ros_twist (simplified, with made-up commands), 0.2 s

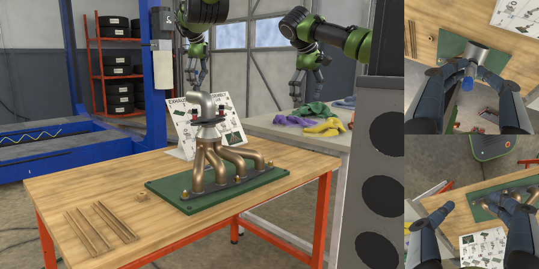R 289 -301 321, 0 1 -100, 18 98 1, 62, tips 0 -40 145, 12 39 146, -12 39 147. L 647 -122 361, -2 10 -99, 24 -97 -10, 13, tips 0 16 145, 12 -14 147, -12 -15 146. Base. Camera -268 572 453, 76 -60 -25, -62 -79 -1

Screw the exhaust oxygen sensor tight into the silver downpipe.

right_twist: {linear: {x: 0.000, y: 0.000, z: 0.000}, angular: {x: 0.00, y: 0.00, z: 0.00}}
right_gripper: {position: 0.062}
right_thumb: {thumb_x: 0.000, thumb_y: 0.000, thumb_z: 0.000}
right_index: {index_x: 0.000, index_y: 0.000, index_z: 0.000}
right_middle: {middle_x: 0.000, middle_y: 0.000, middle_z: 0.000}
left_twist: {linear: {x: -0.004, y: -0.004, z: 0.003}, angular: {x: 0.02, y: 0.00, z: -2.05}}
left_gripper: {position: 0.000}
left_thumb: {thumb_x: 0.000, thumb_y: -0.005, thumb_z: -0.005}
left_index: {index_x: 0.000, index_y: 0.006, index_z: -0.006}
left_middle: {middle_x: 0.000, middle_y: 0.006, middle_z: -0.006}
cmd_vel: {linear: {x: 0.000, y: 0.000}, angular: {z: 0.00}}
